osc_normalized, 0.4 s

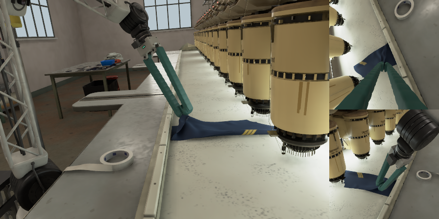R 557 235 72, 43 -23 -87, -74 46 -49, 1. Camera 574 -648 352, -10 95 -30, 99 8 -8

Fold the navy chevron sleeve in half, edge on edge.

[-0.049, 0.074, -0.162, 0.028, 0.113, 0.025, 0.95]
